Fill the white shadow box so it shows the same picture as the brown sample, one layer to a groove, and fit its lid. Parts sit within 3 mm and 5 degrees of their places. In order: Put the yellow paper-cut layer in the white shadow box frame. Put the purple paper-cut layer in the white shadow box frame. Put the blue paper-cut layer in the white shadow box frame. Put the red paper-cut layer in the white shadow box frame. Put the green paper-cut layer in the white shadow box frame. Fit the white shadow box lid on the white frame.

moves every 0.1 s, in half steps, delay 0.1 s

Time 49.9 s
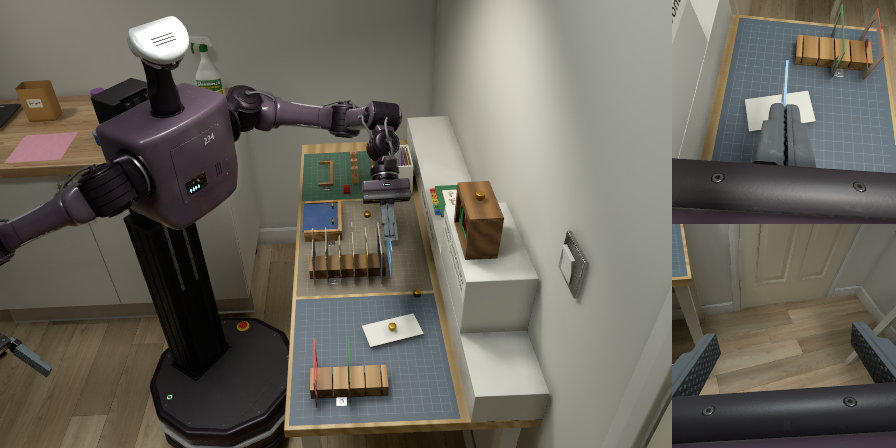C538 R354701398581546464473475407110e293696492 L520711515503567426400500497001e491694632

L513500610
L513500610500500500500
L513500610
L515500610
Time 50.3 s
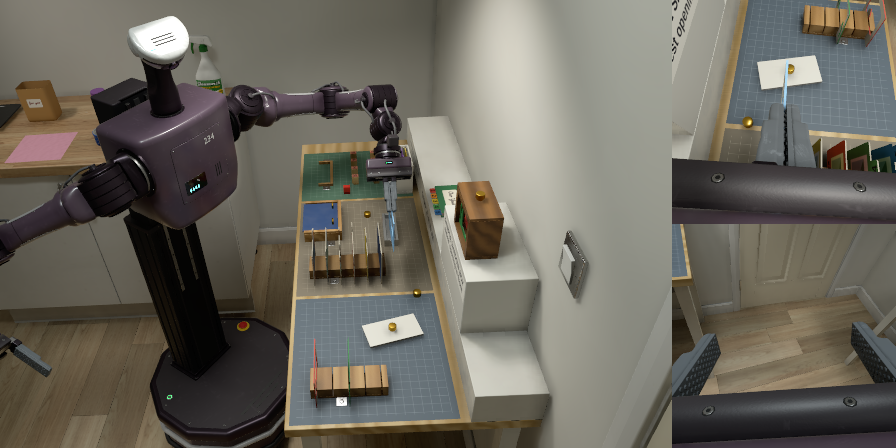C538 R354701398581546464473475407110e293695492 L523711539503567426400500496001e481686652

L515500608
L513500608
L511498608
L511498610e431400529
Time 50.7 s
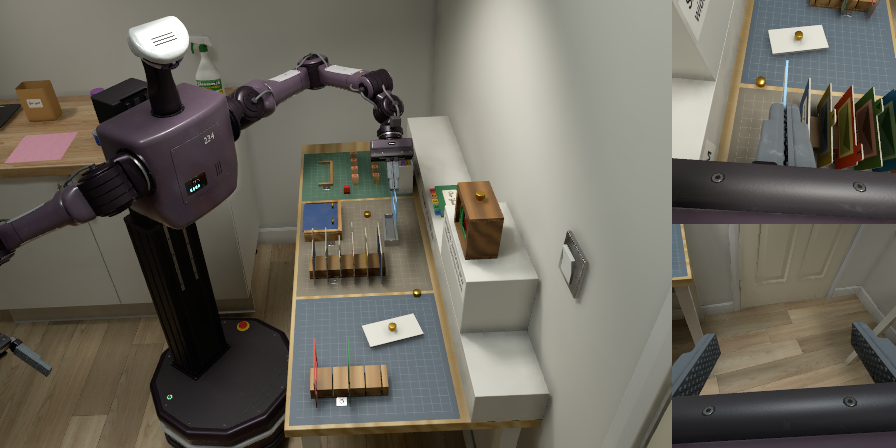C538 R355701398581546464473475407110e293695492 L526712562503567426400500497001e465662667

L515498610
L515500610
L515500610
L513500610
